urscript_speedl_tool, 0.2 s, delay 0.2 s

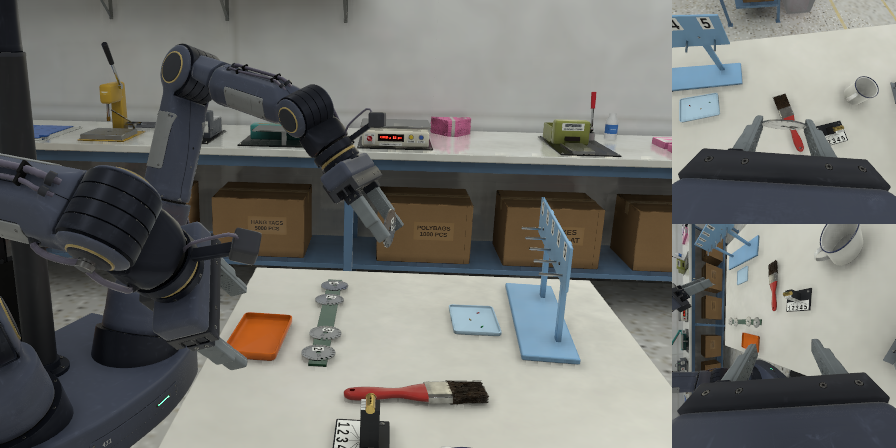R -106 316 701, 36 70 62, 9 64 -76, 78. L 85 306 1043, 58 77 -26, -38 -3 -92, 59. Base. Camera 566, 0 28 96, 100 -2 0

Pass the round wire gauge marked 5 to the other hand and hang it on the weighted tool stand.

speedl(in_tool([-0.015, 0.024, -0.055, -0.31, 0.06, -0.12]), a=5) # right
rq_move(75) # right
speedl(in_tool([0.083, -0.087, 0.009, 0.26, -0.03, -0.25]), a=5) # left
rq_move(148) # left
set_base([0.000, 0.000, 0.00])
